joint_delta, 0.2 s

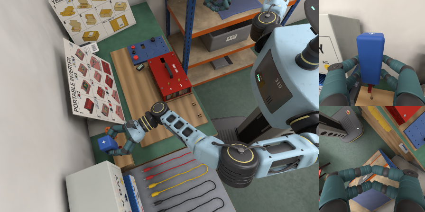R joints 77 128 -47 130 -61 109 -140, 210 -441 272, 0 0 -100, 86 -50 0, 0, tips 19 -7 108, 19 7 109, -19 7 109, -19 -7 109. L joints 103 13 -121 77 -155 78 22, 719 148 228, 90 42 -16, 42 -91 0, 36, tips 18 26 130, 19 -26 130, -19 -27 131, -19 25 130. Torso joints 681. Base. Camera 519 333 896, 1 -44 -90, -99 10 -6

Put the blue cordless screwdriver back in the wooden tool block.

R501501500501500500499500t500501499i500499499m500499499r500501499 L488495495494491500510485t500477491i501535484m501537483r500463480 B500500500
